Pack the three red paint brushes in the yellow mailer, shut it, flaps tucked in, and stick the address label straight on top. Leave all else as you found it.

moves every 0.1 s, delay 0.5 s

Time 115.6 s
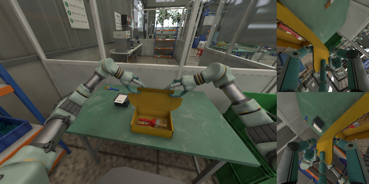C533 R545572373429560536481534408043t500471647i525516647m474513647e606570294 L503571380579560510515466593043t500529647i525484647m474487647e417571329

R498507495522493488500 L501506494525508504500
R498508495522493487500 L501507494525507505500m503495500
R498508495522493486500m504506500 L501507494525507506500i500504499
R498508495521493485500m504507500 L501508494524506507500m503494500
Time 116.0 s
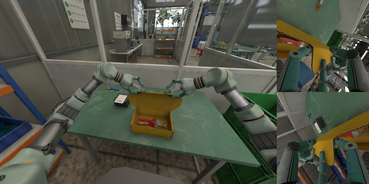C533 R544573371431558543496557418042t500471647i525515647m473513647e609574290 L503573378580558517524443578042t500529647i525485647m474487647e413576327

R498508495519495486500 L500507495522506507500m502494501
R499507496515497489500i501498500m502507500 L500506496517504506500i501502500
R501503498505502497500 L499502498506499501500m501494501
R504499501496507505500i501498500 L497498501495493497500i501501500m500494501
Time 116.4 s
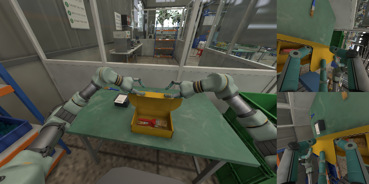C533 R543575370434555552511574434041t500471647i524514646m475513646e612578287 L503575377579555526533425558041t500529647i524486646m475487646e410579325

R514497501490510510500i502499500m500507501 L488495505487490494500i501501500
R524496500488511511500m500506501 L478495508485489493500
R533497498489510510500m500504501 L468496509486490494500i501500500m500496501
R538499496491508508500i501500500m501502500 L462498509489492495500m500498500
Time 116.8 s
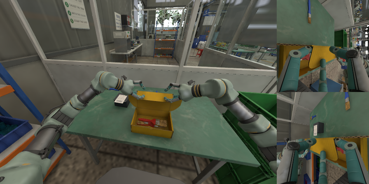C533 R543577368439553559525583451039t500471647i524513646m477514646e614580284 L503578376577554534541417537040t500529647i524487646m477486646e407581323

R543502494495503501500i500502500 L458501509495497500500i500498500m500499500
R548506494500497494500i499502500m502500500 L454506510502503506500m501500500
R549512497504491487500 L455512513508509511500m501501500
R545517501506488483500m502498499 L458517516511512514500m500503499
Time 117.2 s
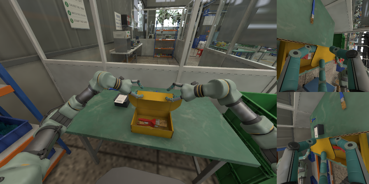C533 R547577369440553560512580441043t500471647i526512646m475518647e615580282 L499577377577553535532420551042t500529647i525488646m476482647e406582322

R538521506507487482500m500497499 L466521518512513514500m500504499
R532523509506489484500m499497499 L473523520511511513500
R523520509505491488500m499498500 L482519517509509510500
R516514507503494492500 L488514512506506507500
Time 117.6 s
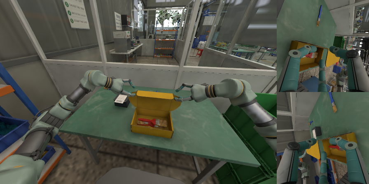C533 R559578368441555559508577436044t500471647i526514646m474518647e621579277 L487578380576555535529423557043t500529647i525486646m475481647e399581318

R508507504502497495500 L494507506
L497502502502501502500
hold
R500499499
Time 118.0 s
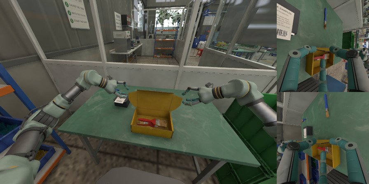C533 R574585369444562555532577445042t500471647i525514646m475515646e624576274 L474585387571562532549423541042t500529647i525486646m475485646e394577316

hold
hold
hold
R497498499t500504500i497498500m503498500 L503499498t500496500i497501500m503502500
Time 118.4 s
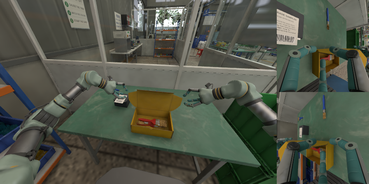C533 R577588371446564554538576448042t500471647i525514646m475515646e624575274 L472588389570564532554424536042t500529647i525486646m475485646e394577316

R493498499t500505500i496498500m504497500 L507499497t500495500i496502500m504502500
R485498500t500505500i496498500 L515499496t500495500i496502500m504502500
R478499501501500500500t500505500i496498500m504498500 L521499495501501499500t500495500i496502500m504502500e514507507
R473499502t500505500i496498500m504498500e488508512 L527498494t500495500i496502500m504503500e517508509
R472499503t500505500i496498500m504498500 L527499494t500495500i496502500m504503500
R477499502t500505500i496498500m504498500 L523499494t500495500i496502500m504503500
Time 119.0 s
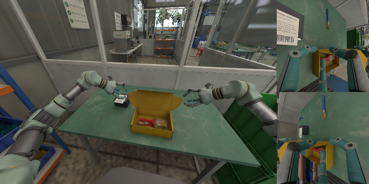C533 R577588371446564554538576448039t500473647i524514646m476514647e623575274 L472588390569564532554424535039t500527647i524486646m476486646e394577316

R483498501t500505500i496498500m504498500 L516499495t500495500i496502500m504502500
R491498499t500505500i496498500m504498500 L509498496t500495500i496502500m504502500
Rt500505500i496497500m504497500 Lt500495500i496502500m504502500
R498498498t500505500i496497500m504497500 L501498497t500495500i496502500m504502500
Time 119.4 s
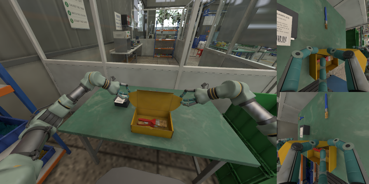C533 R570589372446564555538577448027t500480647i519511646m481511647e622576276 L479588388570564532554423534027t500520647i520489646m481489646e397578318

R499499497t500505500i496497500m504497500 Lt500495500i496502500m504502500
R499499497t500499500i496498500m502499500 L499499497t500499500i496503500m500501500
Ri495498500m500500499 Li496503500
R499499497t500499499i495498500m500500499 L499499497i496503500m500500499
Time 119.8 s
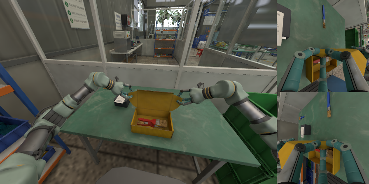C533 R565588372446564555538577448016t500486647i515509647m485509647e619578279 L484588387570563532554423534016t500514647i515491647m485492647e400579319

Ri495497500 L500499497i495502500
R499498496499502501500i495497500 L500499496499498500500i495502500
R499498495498504502500t500503498i496498497m504498498 L500499495497496499500t500498499i498501499m502501499
R498499493496508505500t500504498i496498496m505497497 L499499492495492497500t500494497i495503496m506504497
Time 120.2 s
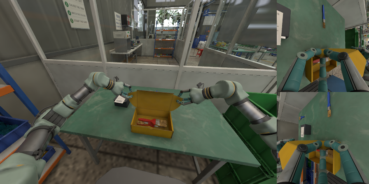C533 R565588372446564555538577448010t500488647i510506647m487507647e619578279 L484588387570563532554423534010t500511647i511494647m487492647e400579319

R497499490494512507500 L499499489492488496500t500495498m505503498
R495499487493516509500m505497498 L500498486490484495500m505503498
R493499485492518510500t500502500i496499498 L501498485489482494500
R491499485491519511500t500503499i494498497m505496498 L504499483488481493500t500497498i495502497m505503497
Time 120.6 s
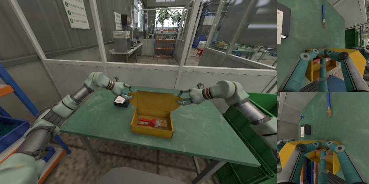C533 R564588371446564555538577448007t500488646i506503648m487507647e620578278 L484588386570564533553423535007t500512647i506496647m487492647e400579319

R489499486491520511500t500504498i493498496m506496497 L506499483488480492500t500496498i494502497m505504497
R486499487491520512500t500504498i491497496m506495497 L509499483487480492500t500495498i492503496m505505497
R484499489491520512500t500505498i490497495m506494496 L511499484487480491500i491503495m505506497
R482499490491520513500i489496494m506493496 L514499484487481491500t500494497i490504495m506506497
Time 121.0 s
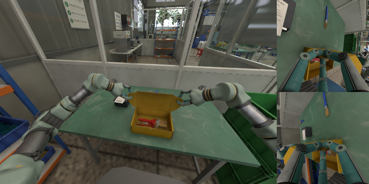C533 R563589369449564558524575439004t500490645i507502646m489507645e621579276 L484588383568564536545425548004t500509646i507497646m489493646e398581318

R481499492491519513500t500506497 L515499486488481491500t500493496i489504494m505507497
R480499493492519513500m504493497 L516499487488481490500
R480500494492519513500 L516500488488481490500
R481500496492518514500m506493496 L516500489488482489500i490505494m506506496
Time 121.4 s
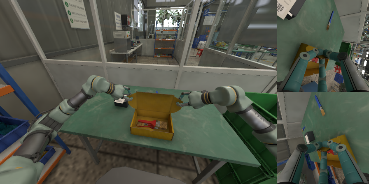C533 R561589365455564562501570429002t500491645i507501646m493508644e621582274 L485589379564564542526430566002t500508646i508498646m492492644e397583316

R482500496493517514500 L515500490488483490500
R483503493496514513500 L514503487491486490500
R484506488500509510500 L511506483496490490500
R486512481506502506500 L507512477504497491500
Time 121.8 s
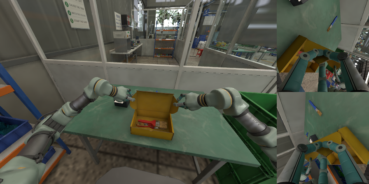C533 R556589362460564566475561425001t500491645i506501645m492507645e619584275 L488589375561564547503438579001t500508646i507498645m492493645e399586317

R488517475512497503500 L503517473511503493500
R489522472517493500500 L500523471516508495500
R490526472519491498500 L499526471518509496500
R491529475520491497500 L499529473520509496500
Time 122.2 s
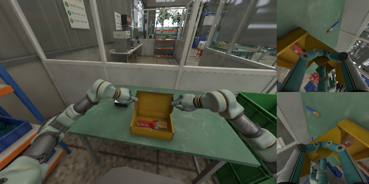C533 R553589361464562570452551429004t500490645i505501645m488508647e616588277 L491589373558563552480449584003t500509646i506498645m488492647e403589317

R492531477521491496500 L500531476521509497500
R493531480520492495500 L500532479521508498500
R494529483519492494500 L500529483520507499500
R494523488515494495500 L501524486516506499500
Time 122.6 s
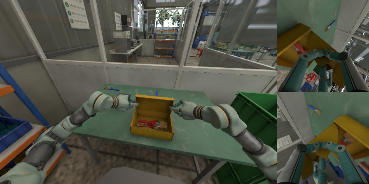C533 R551593355462551577450559436004t500491644i504502644m485506648e617597270 L491593366563551559476441577004t500508645i504498645m485493648e399598311

R495517492511495496500e491519476 L502517491511505500500
R495510496 L503511494
L504506497
hold
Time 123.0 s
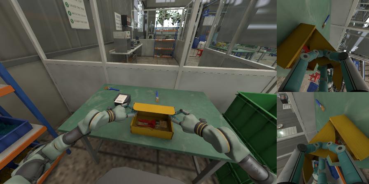C533 R550602348458535584457574448004t500492644i503503644m484506648e618609254 L490602359569534564479426563004t500508645i503497644m484494648e393610295

hold
R496501500 L504501498t500494498i494505496m515506492
R497501500 Lt500509503i507497502m502499498
R499501499 L502501496t500532506i533483506m478485502e503503499
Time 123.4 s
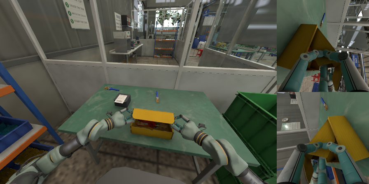C533 R549606345457526586462581456004t500492644i503503644m484507648e616616244 L489606357571526565480418554004t500508644i503497644m484493648e391616285

R500501499 L501500495t500553503i546475504m467478500e503505497
R501502499 L499497495t500548501i544475500m462476498e503506495
R502501499m515495492 L497497492501502500500t500536495i532481496m475485497e499503494
R502501499 L493498485500506500500i521486495
L488497477501512500500t500504498i508495497
L481494472501517501500t500497500i501499499m499499499
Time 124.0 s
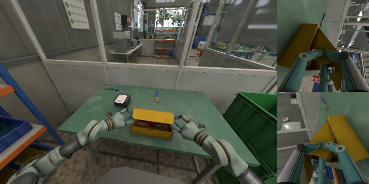C533 R550607345456525586462582457004t500491644i503502644m484506648e616617243 L489607356572526565480419555019t500516647i512492647m480490649e391617284

L475492471500521501500t500496501
L473490479500519500500i498501501
L473489489499515500500
Rt500504499i495498498m512497494 L474490497499511500500
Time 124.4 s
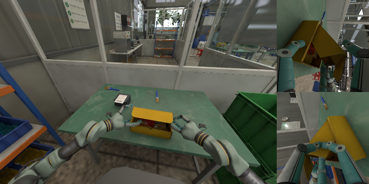C533 R550607345456526586463582456004t500491645i504501644m484505648e616616242 L489607353573526563482418555116t500569646i556468647m444468647e390618282

Rt500506497i492497496m515496492 L475490501499509500500
L478488504499509500500
L488480517496511501500
L501469532493512503500
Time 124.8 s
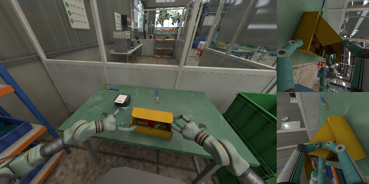C533 R550607345455526586463582456004t500491645i504501644m484505648e617616242 L482605344584527547494418557116t500566646i558467646m443467647e374601279

L515462546490512505500
L525460552489511506500
L530465550489509507500
L533472544490508507500
